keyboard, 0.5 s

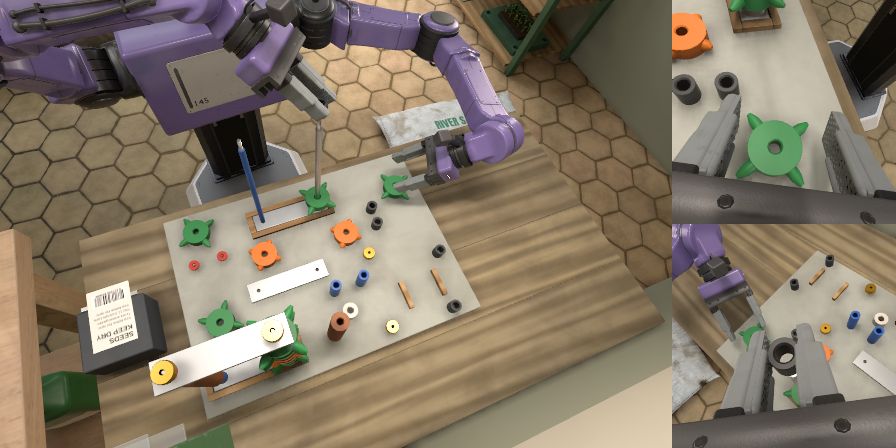R 4 430 385, 72 65 -24, -32 0 -95, 21. L 184 697 438, -77 64 2, 2 0 100, 66. Base. Camera 786, 5 91 40, 100 -6 0

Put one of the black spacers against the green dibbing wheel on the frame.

R> f19 w1 x21 L> f17 w1
